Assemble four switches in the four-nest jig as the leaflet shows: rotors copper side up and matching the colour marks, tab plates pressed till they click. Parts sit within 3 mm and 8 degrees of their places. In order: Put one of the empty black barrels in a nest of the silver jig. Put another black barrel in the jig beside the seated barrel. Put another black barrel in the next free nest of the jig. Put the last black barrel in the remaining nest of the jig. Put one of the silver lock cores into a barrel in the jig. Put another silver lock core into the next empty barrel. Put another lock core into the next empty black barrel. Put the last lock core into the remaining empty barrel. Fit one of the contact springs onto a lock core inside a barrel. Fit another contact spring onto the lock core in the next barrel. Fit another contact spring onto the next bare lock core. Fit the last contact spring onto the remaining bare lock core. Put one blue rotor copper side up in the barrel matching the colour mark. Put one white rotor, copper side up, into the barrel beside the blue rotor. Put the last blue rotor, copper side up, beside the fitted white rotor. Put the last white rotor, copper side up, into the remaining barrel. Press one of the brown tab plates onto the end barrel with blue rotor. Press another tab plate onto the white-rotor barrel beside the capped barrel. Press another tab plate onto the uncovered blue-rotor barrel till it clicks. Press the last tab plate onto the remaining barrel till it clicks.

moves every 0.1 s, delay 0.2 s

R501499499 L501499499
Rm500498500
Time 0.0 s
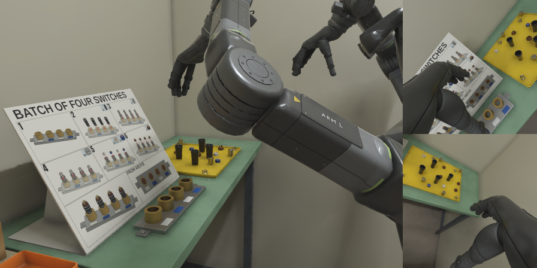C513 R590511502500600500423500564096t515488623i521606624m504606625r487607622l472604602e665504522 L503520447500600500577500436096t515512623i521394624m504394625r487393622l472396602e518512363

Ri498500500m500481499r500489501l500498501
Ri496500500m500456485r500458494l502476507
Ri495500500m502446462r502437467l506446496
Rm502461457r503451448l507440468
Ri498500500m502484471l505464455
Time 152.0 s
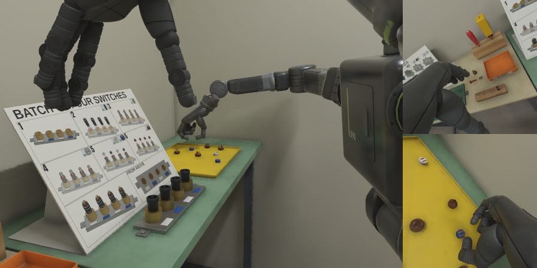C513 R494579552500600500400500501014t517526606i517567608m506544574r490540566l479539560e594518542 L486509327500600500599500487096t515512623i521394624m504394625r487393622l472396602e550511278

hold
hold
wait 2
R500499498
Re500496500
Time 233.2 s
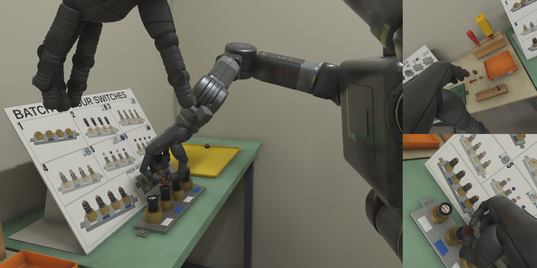C513 R482569423500600500400500491009t518530607i518562609m506545563r490542556l478542551e533501498 L486509326500600500599500487096t515512623i521394624m504394625r487393622l472396602e549511278

R501503501
R501504501
R501504501
R501504501
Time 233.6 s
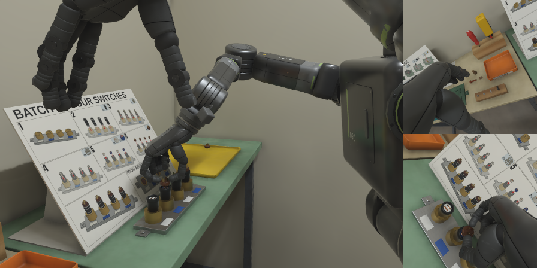C513 R482570423500600500401500487009t518530607i518562609m506545563r490542556l478542551e533502499 L486509326500600500599500487096t515512623i521394624m504394625r487393622l472396602e549511278

R501504501
R502505501
R501506501
R501508501
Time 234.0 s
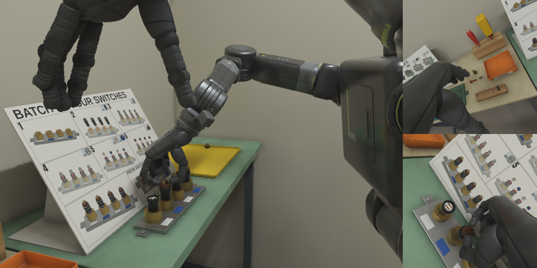C513 R482571422500600500401500487009t518530607i518562608m506545563r490542556l478542551e533503499 L486509326500600500599500487096t515512623i521394624m504394625r487393622l472396602e549511278

R501510501
R502511501
hold
hold
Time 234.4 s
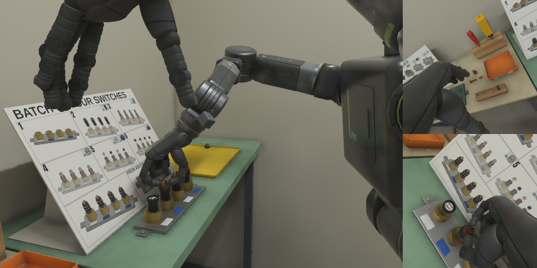C513 R482572422499600500401499487009t518530606i518563608m506545563r490542556l478542551e532504499 L486509326500600500599500487096t515512623i521394624m504394625r487393622l472396602e549511278

R501508501
R501506501
R501504501
R502502502
R502501502
R501499501
